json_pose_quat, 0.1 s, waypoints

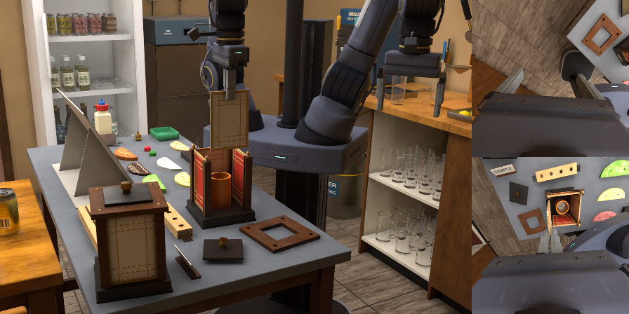R 395 15 339, 0 0 -100, -65 -76 0, 2. L 321 422 338, 0 0 -100, 0 -100 0, 110. Base. Camera 1488 630 584, -84 -46 -31, -48 88 1
{"right": {"position": [0.395, 0.015, 0.339], "rotation": [0.002, 0.939, -0.344, 0.000], "gripper": 0.002}, "left": {"position": [0.321, 0.422, 0.338], "rotation": [0.000, 1.000, 0.000, -0.001], "gripper": 0.110}, "base": [0.000, 0.000, 0.000]}

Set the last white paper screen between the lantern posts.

{"right": {"position": [0.393, 0.016, 0.329], "rotation": [0.000, 0.938, -0.346, -0.002], "gripper": 0.000}, "left": {"rotation": [0.000, 1.000, 0.000, 0.000]}, "base": [0.000, 0.000, 0.001]}
